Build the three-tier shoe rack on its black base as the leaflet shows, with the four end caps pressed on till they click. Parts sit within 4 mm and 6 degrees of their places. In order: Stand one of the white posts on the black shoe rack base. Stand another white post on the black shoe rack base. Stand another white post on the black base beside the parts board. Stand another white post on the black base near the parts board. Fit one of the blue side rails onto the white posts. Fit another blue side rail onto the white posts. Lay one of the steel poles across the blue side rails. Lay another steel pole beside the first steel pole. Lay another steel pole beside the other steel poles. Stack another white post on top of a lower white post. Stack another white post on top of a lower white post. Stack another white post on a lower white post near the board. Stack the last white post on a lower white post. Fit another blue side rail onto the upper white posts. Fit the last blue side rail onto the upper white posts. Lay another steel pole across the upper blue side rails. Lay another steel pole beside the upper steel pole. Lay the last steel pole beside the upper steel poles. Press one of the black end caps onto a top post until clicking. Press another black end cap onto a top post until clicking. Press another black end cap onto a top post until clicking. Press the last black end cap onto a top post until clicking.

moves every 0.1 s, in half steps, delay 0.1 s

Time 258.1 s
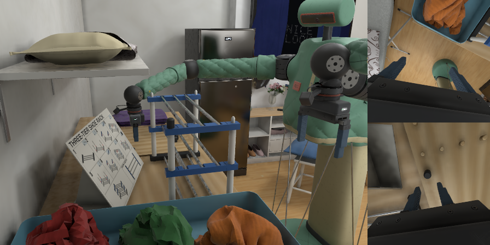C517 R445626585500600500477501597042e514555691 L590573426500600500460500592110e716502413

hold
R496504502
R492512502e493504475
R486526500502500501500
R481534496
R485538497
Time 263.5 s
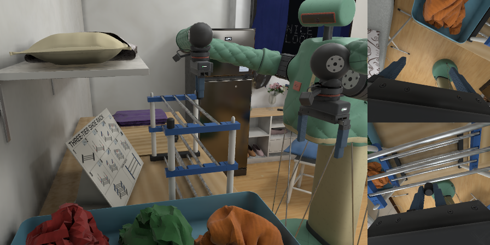C517 R520559518500600501477499597023e512515644 L590573426500600500460500592110e716501413

R557492410e518496396
R558492411
R557492413497500501500
R550494423
R543494437
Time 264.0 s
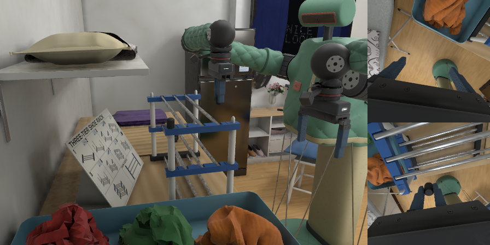C517 R535558493500600501477499597023e517512618 L590573426500600500460500592110e715502413

R531494458
R519494476
R508496491
R503496499
hold
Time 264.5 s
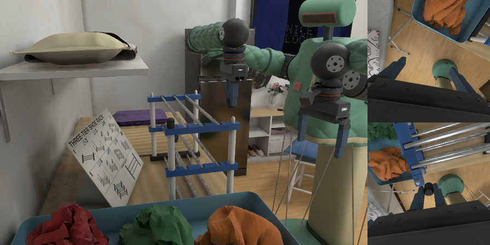C517 R542557482500600500477500597023e521512607 L590573426500600500460500592110e715501413

R502496501
hold
hold
hold
hold
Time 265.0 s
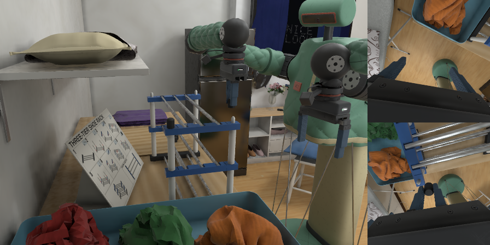C517 R542557481500600500477500597023e521512606 L590573426500600500460500592110e715502414

hold
hold
R502498504
hold
R502496504
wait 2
R502498497
R502500489
R504504476
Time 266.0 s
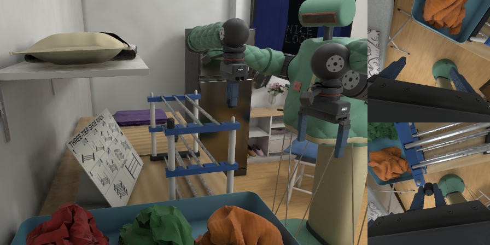C517 R542557481500600500477500597023e521512606 L590573426500600500460500592110e715502413

R505508467
R505514472
R504520481500500500500
R502520494
R501520503
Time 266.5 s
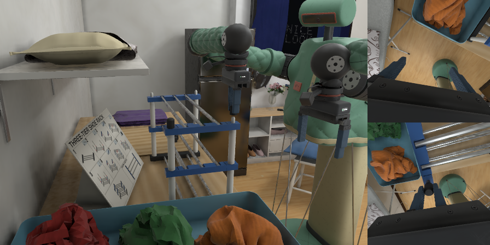C517 R542562473500600500477500597023e523514599 L590573426500600500460500592110e715502413

R501520506
R501520503
R502520501
R503520502
R502518504
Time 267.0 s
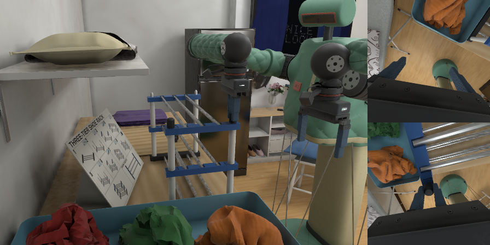C517 R542568473500600500477500597023e522517599 L590573426500600500460500592110e715501413

R502522504
R501524503
R501522503
R501516503
R501510503
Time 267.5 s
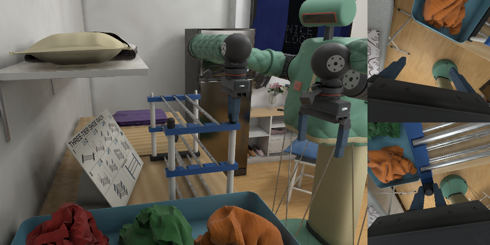C517 R542568474500600500477500597023e522518599 L590573426500600500460500592110e715502413

hold
hold
hold
R502502504e505500489
R502494504
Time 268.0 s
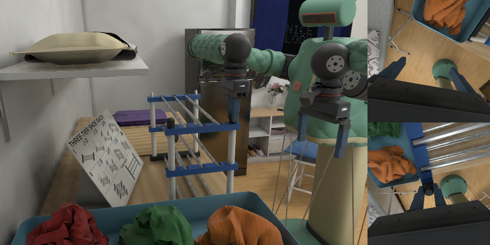C517 R542568473500600500477500597023e523517599 L590573426500600500460500592110e715502413

R502490504
R502488504
hold
R502492504
R502494504
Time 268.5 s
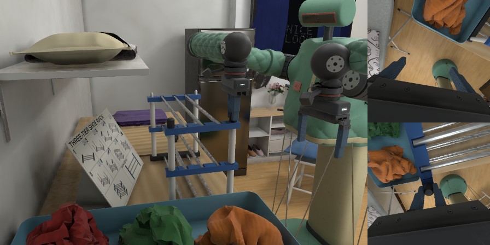C517 R542567473500600500477500597023e523516599 L590573426500600500460500592110e715501414

hold
hold
R501498503
R502502504
R502504504
R502502504500500500519
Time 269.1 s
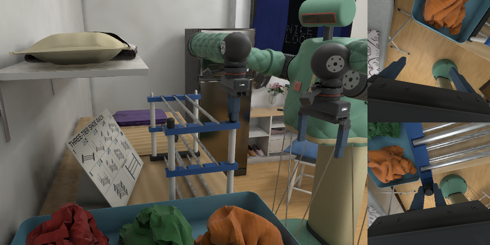C517 R542567474500600500477500597023e523516599 L590573426500600500460500592110e715501414

R502500504
hold
hold
hold
hold
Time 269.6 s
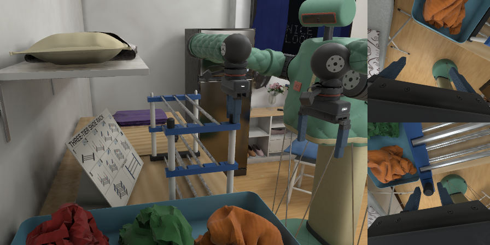C517 R542568474500600500477500597042e523517599 L590573426500600500460500592110e715502414

R502486501
R502474504
R501460513
R499452526
R498454549500498500500
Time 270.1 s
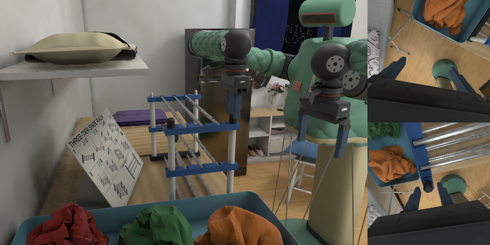C517 R542562475500600500477500597042e523513601 L590573426500600500460500592110e715501414

R499462572
R495480591499494502500
R495498603497490505500
R493514606497488505500
R494520608498488503500e474518594
